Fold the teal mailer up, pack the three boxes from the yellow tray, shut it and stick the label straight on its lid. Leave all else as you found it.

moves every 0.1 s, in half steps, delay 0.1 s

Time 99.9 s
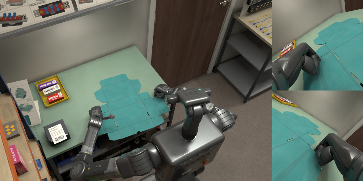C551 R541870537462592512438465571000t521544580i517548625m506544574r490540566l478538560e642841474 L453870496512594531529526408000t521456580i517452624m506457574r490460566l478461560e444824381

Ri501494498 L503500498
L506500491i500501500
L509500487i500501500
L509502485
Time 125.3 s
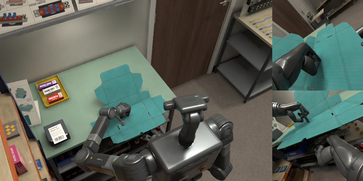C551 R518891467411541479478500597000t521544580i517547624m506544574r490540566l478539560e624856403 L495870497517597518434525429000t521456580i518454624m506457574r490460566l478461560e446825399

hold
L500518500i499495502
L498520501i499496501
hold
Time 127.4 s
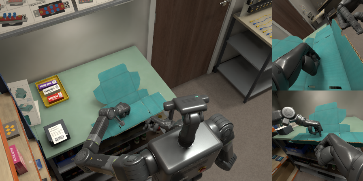C551 R521862471428566478451474583000t521544580i517547624m506543574r490540566l478539560e632856424 L494870497517596520435526429000t521456580i516446626m506457574r490460566l478461560e446825399

R493474559531476482500m500502502 Li499500500
R490488559531478482500m500501501 Li500502500
R487498565530478483500
R481514567525482487500m500500499
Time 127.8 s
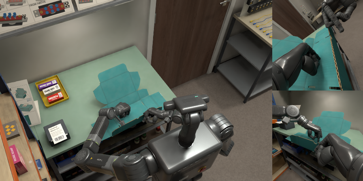C551 R520858482439577483436465569000t521544580i517547624m506544575r490540566l478539560e632853444 L494870497517596520435526429000t521456580i516447626m506457574r490460566l478461560e446825399

R477524565513488491500l499500500
R481528548505494497500 Li500502499
R491524530501498497500 Li500503499
R507506496494504502500
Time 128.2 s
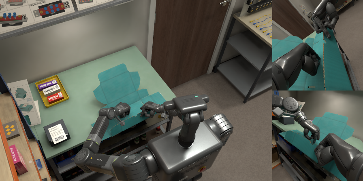C551 R517861492444582486430462560000t521544580i518545624m506544574r490540566l478539560e630851453 L494870497517596520435527429000t521456580i516447626m506457574r490460566l478461560e446825399

R520480454484510508500 Li501505499
R536470420479514511500i499503501
R547476403478514510500i500502501l500499500 Li501505498
R564488433482510502500i500501500 Li501506498
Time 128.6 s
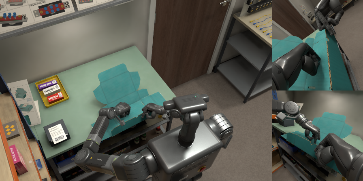C551 R521857482440578483436465568000t521544580i517547624m506544574r490540566l478539559e635853440 L494870498517596520435526429000t521456580i517449625m506457574r490460566l478461560e446825399

R585498484485504491500
R602506532489500479500
R607508552488498474500i500499500e587434551 L502528492
R585506543491498479500i500498500l500501500
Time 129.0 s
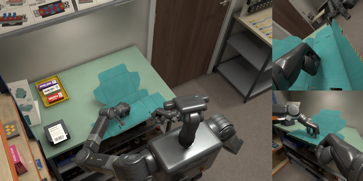C551 R538857479445580478436475573000t521544580i517548624m506544574r490540566l478538559e651845441 L495870498517596520435527429000t521456580i517450625m506457574r490460566l478461560e447825399

R546502523i500499500 Li501505498
R512500507i500501500 L500530488
R498500501499500498500
hold
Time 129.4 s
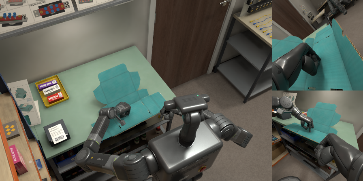C551 R547858483450583475434482573000t521544580i517547624m506544574r490540566l478539559e655840443 L495870498517596520435527429000t521456580i517452625m506457574r490460566l478461560e447825399

hold
Ri500502501
hold
R496498500
R494498499
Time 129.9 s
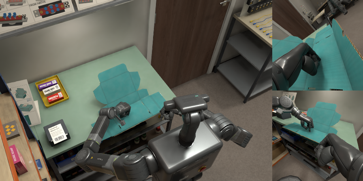C551 R547858483451583475434483573000t521544580i518547624m506544574r490540566l478539559e655840443 L495870498517596520435527429000t521456580i517452625m506457574r490460566l478461560e447825399

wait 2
Li500503499
hold
R502502506499500498500
R518508531487500491500
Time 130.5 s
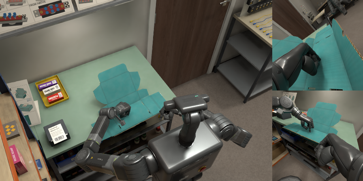C551 R547858483451583475434482573000t521544580i518548625m506544574r490540566l478539559e655841444 L495870498517596520435527429000t521456580i517451625m506457574r490460566l478461560e447825399

R534518561475500487500
R534540571474500488500
R520554561480500491500 Li501505498
R499532558
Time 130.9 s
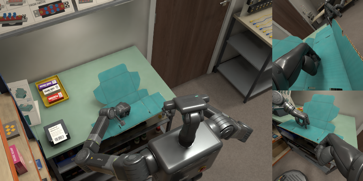C551 R552863493456582464433497574000t521544580i518548625m506544574r490540566l478539559e656836452 L495870498517596520435527429000t521456580i517451625m506457574r490460566l478461560e447825399

R481494562
R457472563
R440470555i499502500
R426478536498500497500
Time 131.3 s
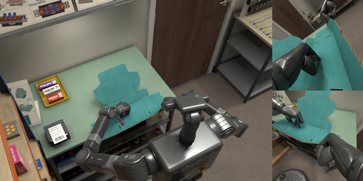C551 R548863504457582462433500574000t521544580i518547624m506544574r490540566l478539559e647838462 L495870498517596520435527429000t521456580i517452624m506457574r490460566l478461560e447825399

R420484516497500495500
R416492492492500488500
R421500473489500483500
R431510452485500481500
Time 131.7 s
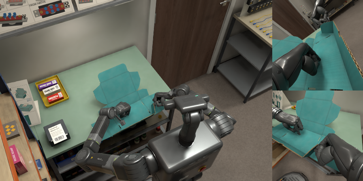C551 R534860506461582458433506574000t521544580i518545624m506544574r490540566l478539559e632841470 L495870498517596520435527429000t521456580i517452624m506457574r490460566l478461560e447825399

R445518440485500481500 Li500502499
R466522436489500486500i499504501
R484522441494500490500 Li500501499
R497516462i499504501
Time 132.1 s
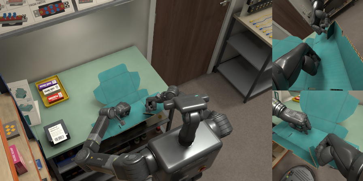C551 R525864495470582451434519573000t521544580i518546624m506544574r490540566l478539559e624843470 L495870498518596520435527429000t521456580i517452624m506457574r490460566l478461560e447825399

R500504488500500500500i499505502 Li500500499
R499482536504500507500
R503464574509500511500i499505502
R523458595512500516500i499503501 Li500499500
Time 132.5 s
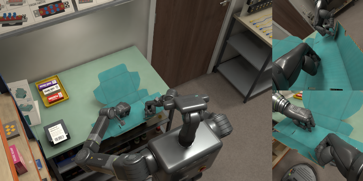C551 R525863496469582452434518573000t521544580i517549625m506544574r490540566l478539559e624842471 L495870498517596520435527429000t521456580i517451625m506457574r490460566l478461560e447825399

R544464595514500517500i500499500
R554480596518502517500
R553494597520502513500
R547508598522500508500i500498500 Li500499500
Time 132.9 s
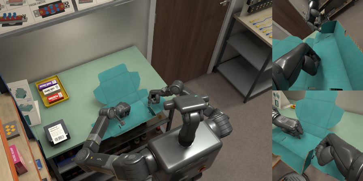C551 R533858514460583461433503574000t521544580i517549625m506544574r490540566l478539559e631838473 L495870498517596520435527429000t521456580i517451625m506457574r490460566l478461560e447825399

R542512602520500506500 Li500498500
R519516600518500505500
R495520600514502503500
R466524595 Li500498500
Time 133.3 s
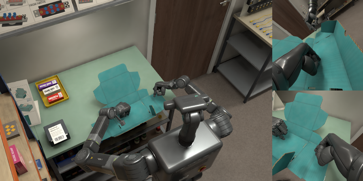C551 R539860534457585471433491574000t521544580i517547624m506544574r490540566l478539559e629836477 L495870498517596520435527429000t521456580i517451625m506457574r490460566l478461560e446825399

R445526585 Li499497500
R427532542
R425532491
R458510453504500502500 Li499496501
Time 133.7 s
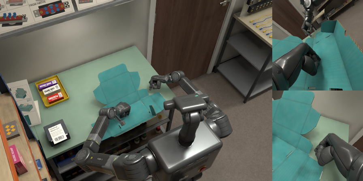C551 R529866547457586473433490574000t521544580i517547624m506544574r490540566l478539559e614834482 L495870498518596520435527429000t521456580i517451625m506457574r490460566l478461560e446825399

R502478440508500505500 L501528490
R518460432511500510500
R509464425513500513500i500502501
R486472423515500516500
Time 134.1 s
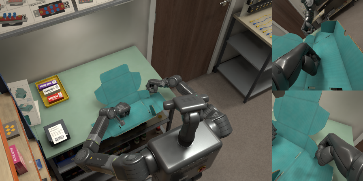C551 R527862536453586477434483573000t521544580i517547624m506544574r490540566l478539559e623839475 L494870498517596520435526429000t521456580i517450625m506457574r490460566l478461560e446825399

R466482425517500515500
R447494436512500511500 Li499496501
R433506451507500507500i500498499
R425518472
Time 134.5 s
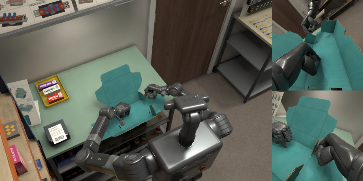C551 R521859523446583486436471571000t521544580i517549625m506544574r490540566l478539559e622845468 L494870498517596520435526429000t521456580i517449625m506457574r490460566l478461560e446825399

R426528488501498502500i500498499
R441530505i499502501
R455528512i499503501
R476518511i499502501
